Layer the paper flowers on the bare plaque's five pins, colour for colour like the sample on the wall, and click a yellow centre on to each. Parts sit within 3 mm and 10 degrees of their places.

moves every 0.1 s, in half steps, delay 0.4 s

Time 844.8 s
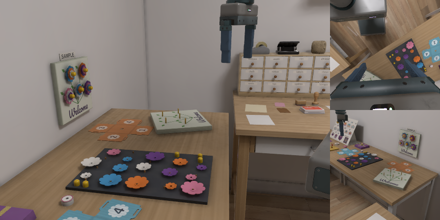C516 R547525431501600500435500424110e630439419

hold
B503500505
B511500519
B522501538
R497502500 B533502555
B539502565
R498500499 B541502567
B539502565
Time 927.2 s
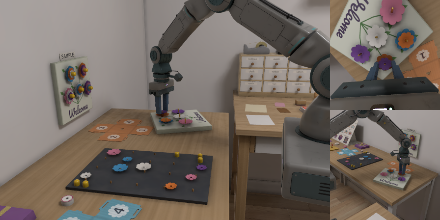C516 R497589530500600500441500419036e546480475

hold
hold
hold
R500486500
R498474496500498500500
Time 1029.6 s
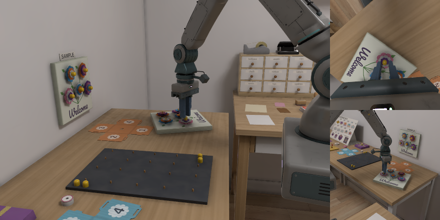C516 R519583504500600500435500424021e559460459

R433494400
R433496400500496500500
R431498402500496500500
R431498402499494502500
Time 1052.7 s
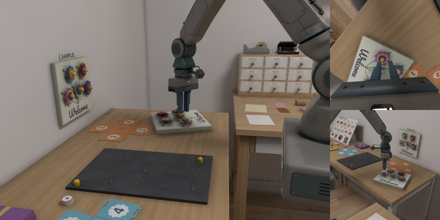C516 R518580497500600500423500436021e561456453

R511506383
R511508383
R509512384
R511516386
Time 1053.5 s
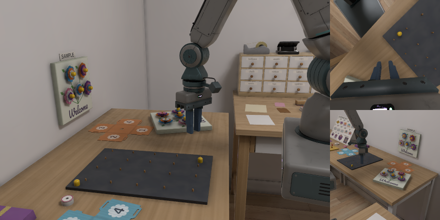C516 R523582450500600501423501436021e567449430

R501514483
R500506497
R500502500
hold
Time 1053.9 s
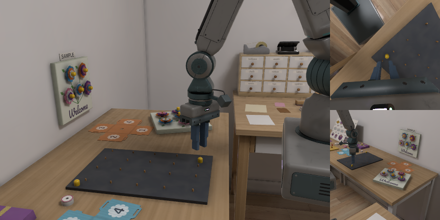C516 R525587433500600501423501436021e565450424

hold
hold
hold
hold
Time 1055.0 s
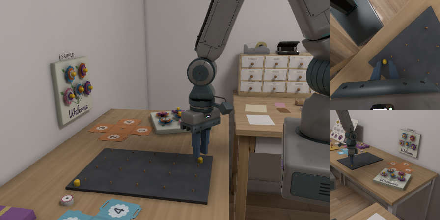C516 R525591432500600500423500436021e561452425

hold
hold
R500500500500500500479
hold
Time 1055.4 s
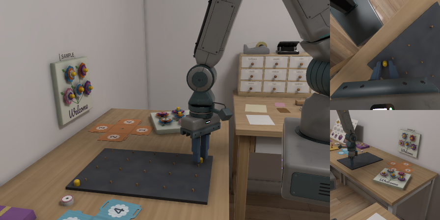C516 R525594432500600500423500436021e558454425

hold
hold
hold
hold
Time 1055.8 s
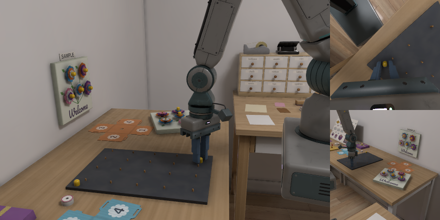C516 R525594432500600500423500436013e558454425

R500486500
R500472503
R496458517500498500500
R489456538500496500500
R478460568500494500500
R472468592500492500500
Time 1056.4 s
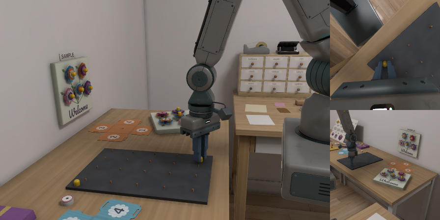C516 R525591432500600500423500436013e561452425

R469476605501490498500
R467482609501492498500
R467488609502492501500
R466492610502492501500
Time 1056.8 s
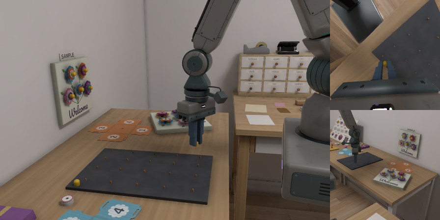C516 R521583444500600499426499433013e565450430

R466494610500492500500e471524543
R465496609501494498500e467528545
R466500608502494501500e470530551
R466502608502492501500
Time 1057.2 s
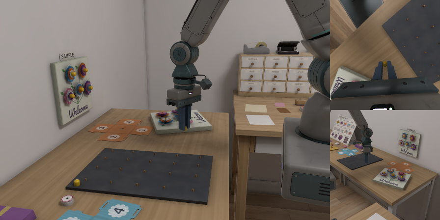C516 R514580466500600500430500428013e562452440

R466506608500492500500
R468510602500494500500
R474514586502496501500
R481514563502496501500
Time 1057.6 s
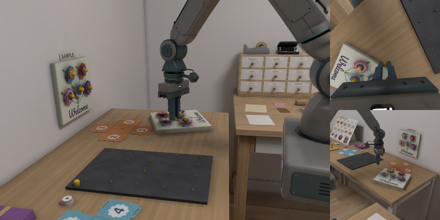C516 R507580489500600500434500425013e556459451

R489512535
R494510516
hold
hold
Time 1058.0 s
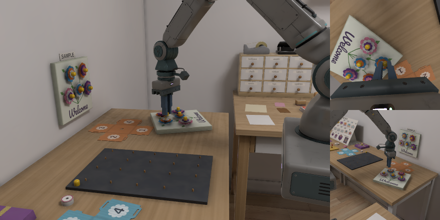C516 R501583506500600500437500423013e551467461

hold
R500500500
hold
hold
hold
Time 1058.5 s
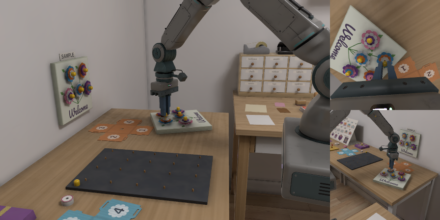C516 R500584508500600500437500422013e550468462

R501504498
R501508498
R501508498
R502506501
R502504501
R500506500
R498506499
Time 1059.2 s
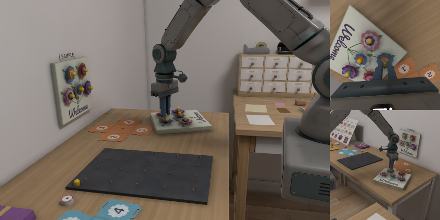C516 R501585508500600500437500422013e549468463

R500506500
hold
hold
hold
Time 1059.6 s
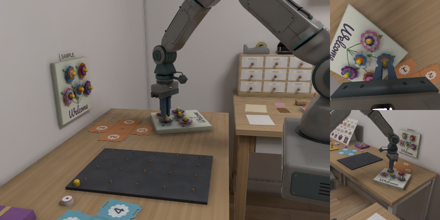C516 R501586508500600500437500422013e549469463

R500506500
R500512500
R500514500
R500516500
hold
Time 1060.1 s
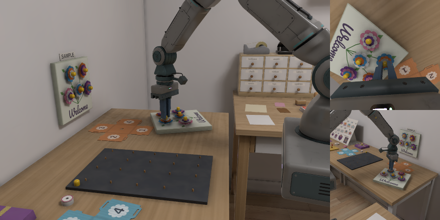C516 R501587508500600500437500422013e549469463

hold
R500510500
R500502500
R500498500
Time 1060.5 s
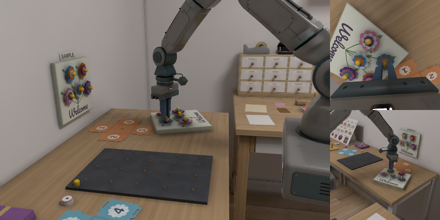C516 R501587508500600500437500422013e548470463

R500496500
hold
hold
hold
R500498500500500500510
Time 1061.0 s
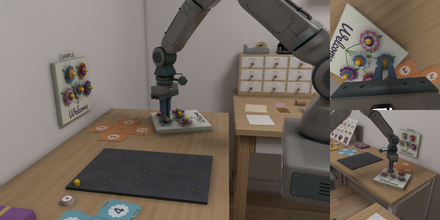C516 R501587508500600500437500422013e549470463

R500498500500500500508
hold
R500498500
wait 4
R500488500
R500478497
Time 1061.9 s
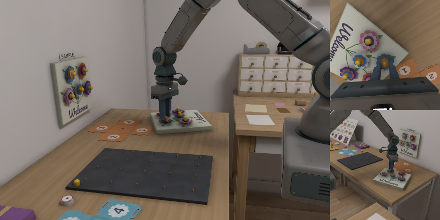C516 R501587508500600500437500422021e549469463

R492474482
R480478462
R464484435
R454488416
R448490403
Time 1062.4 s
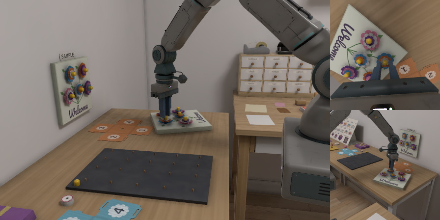C516 R501584508500600500437500422021e550468462

R447494399
R445496398
R445498398
R445498398
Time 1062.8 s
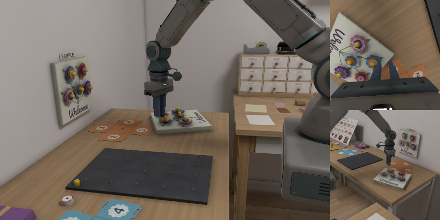C516 R493581494500600500437500422021e548466453

R445500398
R445500398
R444500399
R444502399
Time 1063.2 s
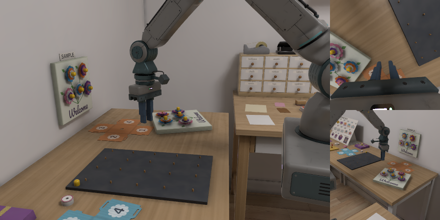C516 R482580473500600500437500422021e543467442

R445504398
R445506398
R445506398
R445510401
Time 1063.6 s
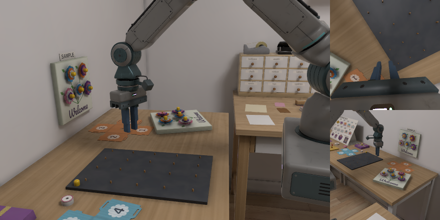C516 R471580453500600500437500422021e539470432

R447512399
R447514402
R449518406
R458522422499500502500
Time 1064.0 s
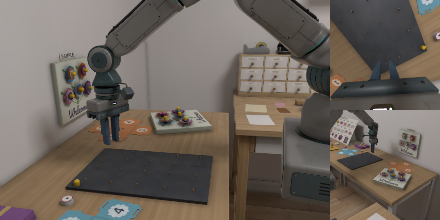C516 R460581432501600500437501422021e533478422

R468524441
R482518466
R493514486
hold
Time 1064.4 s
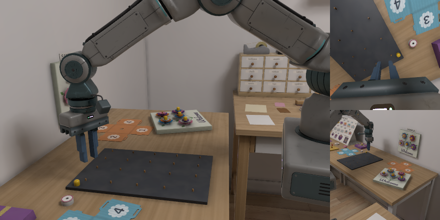C516 R449585412501600500437501422021e527489413

R500502500
hold
hold
hold
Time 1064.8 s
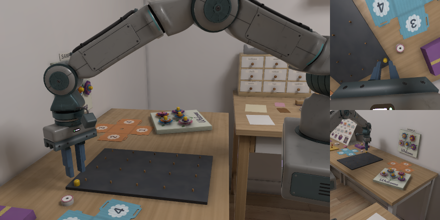C516 R446588406500600500437500422021e526493411

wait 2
R500512500
R500522500
R500526500
R500518500
R500514500
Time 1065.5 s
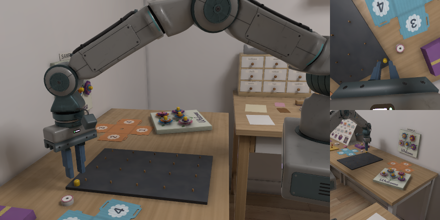C516 R446589406500600500437500422021e525493411

R500510500
R500506500
hold
R500500500500500500479
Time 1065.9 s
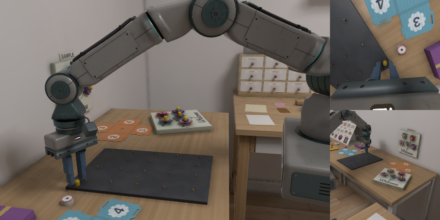C516 R446593406500600500437500422021e524495411

hold
hold
hold
hold
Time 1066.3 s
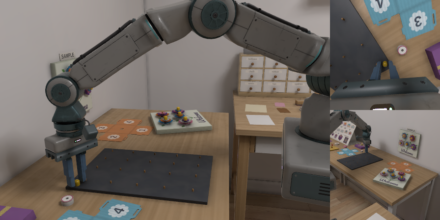C516 R446594406500600500437500422019e524496411

hold
R502484501
R502470504
R509460521
R517462541
R528466572500502500500
R540472595
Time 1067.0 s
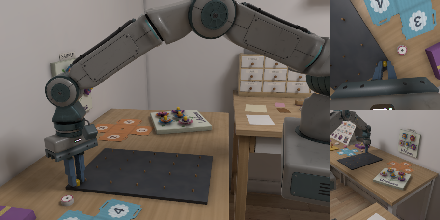C516 R446592406500600500437500422013e525494411

R545480607501502498500e526450543
R547482611501502498500e525456542
R546488610500502500500
R547490611500502500500
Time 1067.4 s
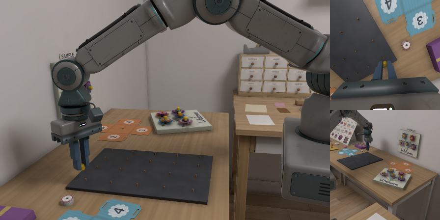C516 R450585416500600500436500423013e529485417

R547492611500502500500
R548492610
R547494608500502500500
R547496611
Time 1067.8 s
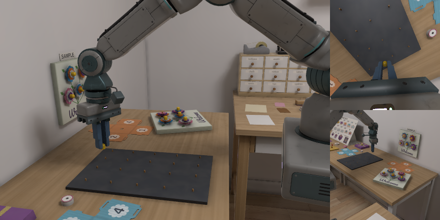C516 R459582438500600500436500424013e534476427

R547498611501502498500
R547498611501502498500
R547498608
R546500610500502500500
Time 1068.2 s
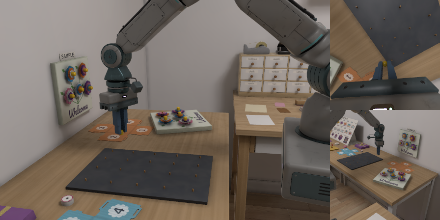C516 R469580461499600500435499424013e538472438

R547502611
R547502611
R548502610500502500500
R547504608
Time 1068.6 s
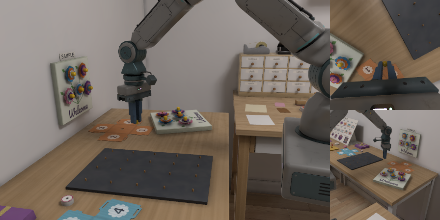C516 R478580483500600500434500425013e542471450

R547508608503502500500
R545510604
R537510589
R528512569500502500500
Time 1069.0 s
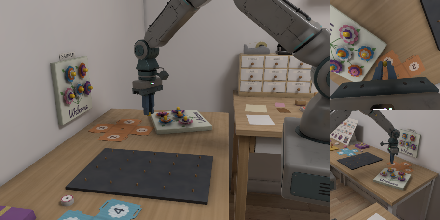C516 R488581506500600499433500426013e545473462

R517512541
R509510521
hold
hold
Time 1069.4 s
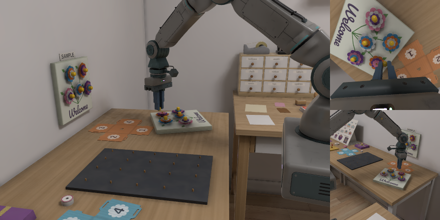C516 R496583526500600500432500426013e547477473

hold
hold
hold
hold
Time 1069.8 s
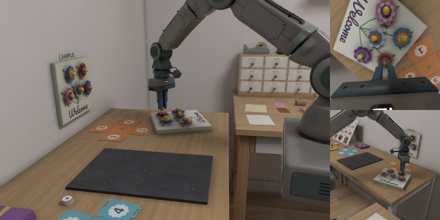C516 R498584530500600500432500427013e547478474

hold
R498502499
R498504499
R498506499
R500506500
R500506500
R500506500
R501506498
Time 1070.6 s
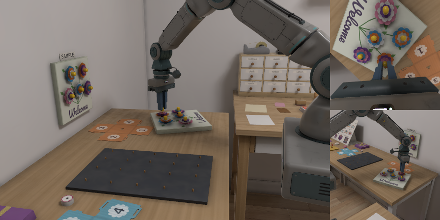C516 R497585530500600500432500427013e547478474

R500506500
hold
hold
hold
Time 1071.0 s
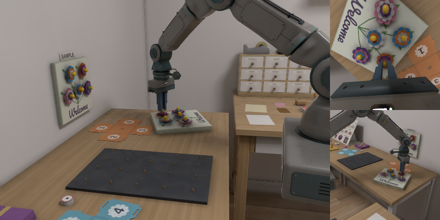C516 R497586529500600500432500427013e547479475

R500506500
R500512500
R500514500
R500518500
R500518500
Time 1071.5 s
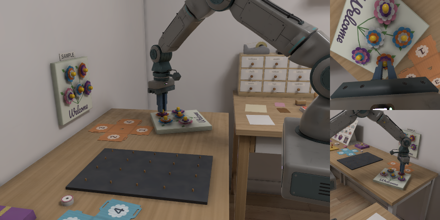C516 R497587529500600500432500427013e547479475

hold
hold
R500510500
R500504500
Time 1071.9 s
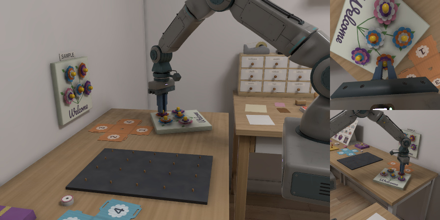C516 R497587529500600501432500427013e546480475

R500500500
R500496500
hold
hold
hold
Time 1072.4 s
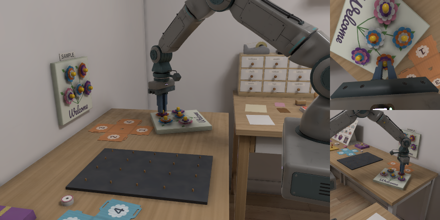C516 R497587529500600500432500427013e547479475

R500498500500500500510
R500498500500500500508
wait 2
R500502500
hold
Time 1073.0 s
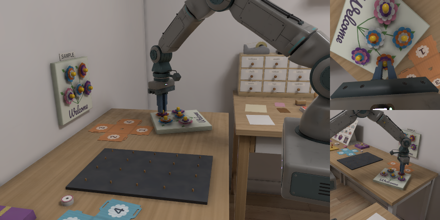C516 R497587529500600500432500427023e547479475

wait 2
R500488500
R501474498500500500540
R505452497500500500540
R512436492500500500540
R530426483500500500540
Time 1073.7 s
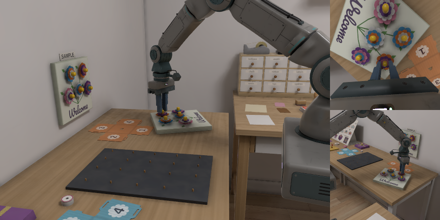C516 R497587529500600500432500427021e547479475

R548426475500500500540
R561436468500500500515
R563450467
R552466473
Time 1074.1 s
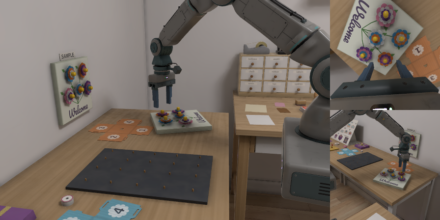C516 R499577528500600500432500427079e551472471

R537478481
R522490490498500499500
R510496495
hold
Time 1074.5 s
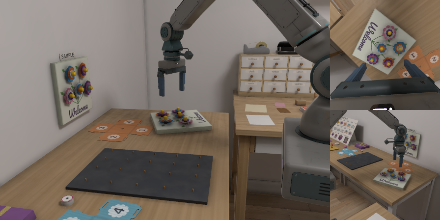C516 R511565522500600501432500427110e561460464

R500500500
hold
hold
hold
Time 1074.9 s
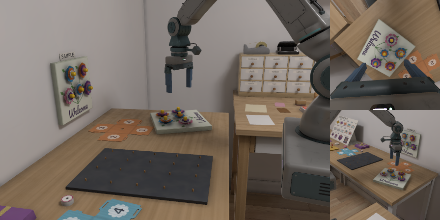C516 R515562520500600500432500427110e564458463

hold
hold
hold
hold
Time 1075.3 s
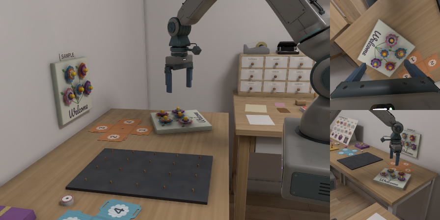C516 R515562520500600500432500427110e564458463

hold
hold
hold
hold
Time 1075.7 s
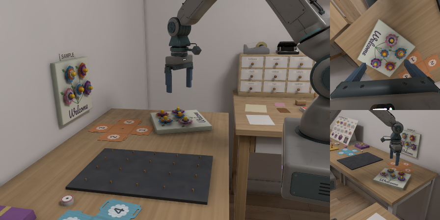C516 R515562520500600500432500427110e564458463

done
